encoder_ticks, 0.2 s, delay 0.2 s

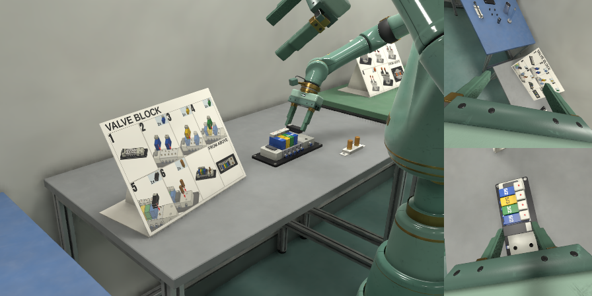R joints 50 63 -80 94 -103 46 -53, 434 -291 92, 23 44 -87, 89 -46 1, 57. L joints 0 75 47 134 121 -118 -78, 361 423 511, 72 2 -69, 35 -87 35, 110. Torso joints 494. Base. Camera 199 1201 624, 30 -87 -38, -95 -32 0
2618,2761,1139,3120,872,2575,1444,57,2044,2900,2585,3571,3419,701,1158,110,494,0,0,2048

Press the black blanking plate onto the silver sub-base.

2589,2732,1138,3072,887,2543,1420,47,2044,2899,2585,3572,3419,701,1158,110,494,0,0,2048
